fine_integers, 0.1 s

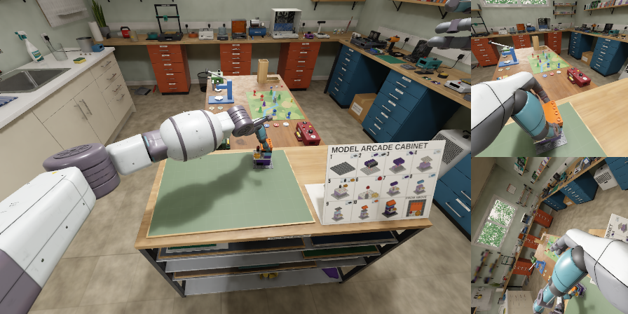R 519 -417 617, 72 69 -12, 61 -70 -38, 119, tips 21 -14 152, 30 130 154, 6 130 155. L 793 -192 134, -4 -48 -87, -100 9 0, 36, tips 23 -20 153, 22 -97 155, 9 -56 78. Camera 141 -6 670, 72 -5 -69, -7 -100 0
51935,-41676,61716,-18914,-3566,-14306,11900,2128,-1356,15191,2996,12956,15361,574,13024,15452,79251,-19183,13432,18451,-20115,4767,3610,2273,-1987,15340,2206,-9690,15491,908,-5584,7827

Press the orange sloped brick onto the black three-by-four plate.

51915,-41720,61710,-18912,-3565,-14308,11900,2125,-1353,15192,2996,12954,15362,572,13023,15453,79252,-19184,13132,18451,-20114,4769,2096,2606,-5576,14522,2646,-6298,14691,905,-5586,7817
